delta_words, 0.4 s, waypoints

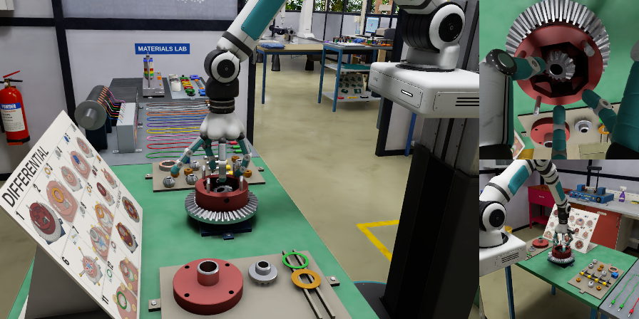R -34 381 880, 1 100 -1, 63 -1 -78, 62, tips 0 -39 146, 112 -36 130, 23 32 147, -23 32 147, -112 -37 129. Base. Camera 513, 1 37 93, 100 -2 0

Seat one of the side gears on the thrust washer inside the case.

R right 2 up 14 near 12 tipnear 9 cw 8 tipright 7 open 1t500500500i501500499m500500500r500499500l500500500
